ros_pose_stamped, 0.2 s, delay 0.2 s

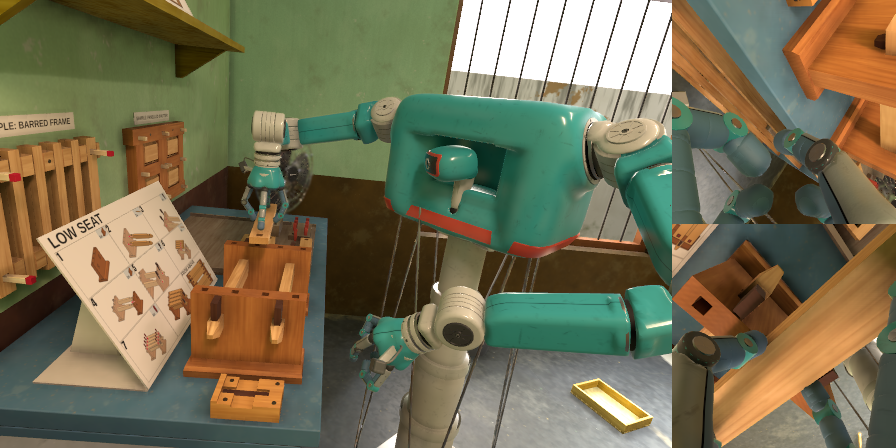R 392 -323 216, 0 0 -100, -81 58 0, 37, tips 0 -24 123, 87 0 116, 0 26 123, -86 0 117. L 432 69 79, 20 -70 -68, 81 -27 52, 6, tips 0 0 123, 19 0 91, 0 -19 91, -19 0 91. Base. Camera 866 456 505, -64 -70 -31, -76 65 10
right_pose: {position: {x: 0.3915, y: -0.3232, z: 0.2157}, orientation: {x: -0.457, y: 0.890, z: -0.002, w: 0.000}}
right_gripper: {position: 0.0368}
right_thumb: {thumb_x: 0.0000, thumb_y: -0.0238, thumb_z: 0.1233}
right_index: {index_x: 0.0873, index_y: 0.0000, index_z: 0.1159}
right_middle: {middle_x: 0.0000, middle_y: 0.0263, middle_z: 0.1233}
right_ring: {ring_x: -0.0859, ring_y: 0.0000, ring_z: 0.1168}
left_pose: {position: {x: 0.4322, y: 0.0693, z: 0.0794}, orientation: {x: 0.790, y: 0.465, z: -0.100, w: 0.388}}
left_gripper: {position: 0.0059}
left_thumb: {thumb_x: 0.0000, thumb_y: 0.0002, thumb_z: 0.1231}
left_index: {index_x: 0.0194, index_y: 0.0000, index_z: 0.0909}
left_middle: {middle_x: 0.0000, middle_y: -0.0191, middle_z: 0.0908}
left_ring: {ring_x: -0.0194, ring_y: 0.0000, ring_z: 0.0909}
base: {forward: 0.0000, left: 0.0000, turn_left: 0.000}

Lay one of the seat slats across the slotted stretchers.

right_pose: {position: {x: 0.4000, y: -0.2264, z: 0.2138}, orientation: {x: -0.445, y: 0.896, z: 0.000, w: 0.001}}
right_gripper: {position: 0.0216}
right_thumb: {thumb_x: 0.0000, thumb_y: -0.0167, thumb_z: 0.1203}
right_index: {index_x: 0.0857, index_y: 0.0000, index_z: 0.1174}
right_middle: {middle_x: 0.0000, middle_y: 0.0157, middle_z: 0.1193}
right_ring: {ring_x: -0.0852, ring_y: 0.0000, ring_z: 0.1171}
left_pose: {position: {x: 0.4323, y: 0.0694, z: 0.0793}, orientation: {x: 0.790, y: 0.465, z: -0.100, w: 0.388}}
left_gripper: {position: 0.0057}
left_thumb: {thumb_x: 0.0000, thumb_y: -0.0001, thumb_z: 0.1229}
left_index: {index_x: 0.0187, index_y: 0.0000, index_z: 0.0916}
left_middle: {middle_x: 0.0000, middle_y: -0.0196, middle_z: 0.0912}
left_ring: {ring_x: -0.0187, ring_y: 0.0000, ring_z: 0.0916}
